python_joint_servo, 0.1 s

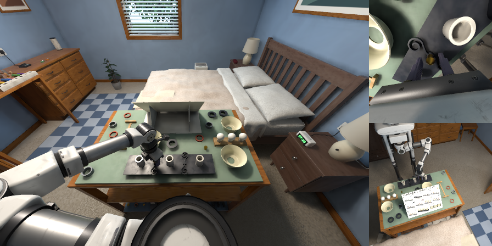R joints -88 101 105 131 91 72 -2, 566 154 68, 0 1 -100, -64 -77 -1, 40. Torso joints 665. Base. Head 0 45. Camera 251 0 659, 71 0 -71, 0 -100 0
arm.servo_j([-1.527, 1.772, 1.835, 2.282, 1.594, 1.250, -0.039])
arm.gripper.move(0.040)
torso.move(0.665)
base.move(0.000, 0.000, 0.000)
head.move(-0.001, 0.784)

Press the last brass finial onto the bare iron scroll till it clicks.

arm.servo_j([-1.533, 1.784, 1.813, 2.287, 1.570, 1.258, -0.034])
